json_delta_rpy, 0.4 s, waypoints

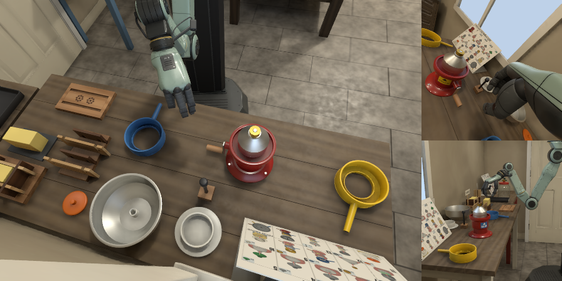R 592 11 248, 18 5 -98, 94 28 19, 34, tips 20 30 148, 31 83 150, 8 83 150, -13 48 80. Base. Camera 1028 131 847, -46 -6 -88, -2 100 -6

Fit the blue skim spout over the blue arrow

{"arm": {"position": {"x": -50.1, "y": -130.5, "z": -40.1}, "rotation": {"roll": 1.7, "pitch": -5.9, "yaw": 1.6}, "grip": 0.31, "thumb": {"thumb_x": -0.3, "thumb_y": -1.1, "thumb_z": 0.1}, "index": {"index_x": -0.1, "index_y": 0.1, "index_z": 0.1}, "middle": {"middle_x": 0.0, "middle_y": 0.7, "middle_z": 0.1}, "ring": {"ring_x": 0.2, "ring_y": 0.0, "ring_z": 0.2}}}
